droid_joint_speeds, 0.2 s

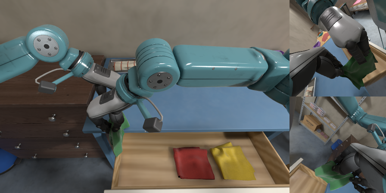R joints 99 16 -83 115 82 -59 14, 371 94 948, 0 4 -100, 6 100 4, 1, tips 14 35 125, 20 51 125, 3 51 126. L joints 91 45 -71 112 100 -66 -22, 457 88 948, 0 -4 -100, -8 100 -4, 0, tips 14 -34 125, 22 -48 125, 4 -51 125. Torso joints 218. Base. Head 0 47. Camera 186 0 1271, 68 0 -73, 0 -100 0

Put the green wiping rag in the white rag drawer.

[0.01, -0.21, -0.04, 0.12, -0.23, -0.03, 0.39, 1.00, 0.000, 0.000, 0.000, 0.000, 0.000, 0.000, 0.000, 0.000, 0.000, -0.08, 0.30, 0.06, 0.39, 0.01, 0.04, 0.09, 1.00, 0.000, 0.000, 0.000, 0.000, 0.000, 0.000, 0.000, 0.000, 0.000, 0.000, 0.000, 0.000, 0.00, 0.00, 0.00]
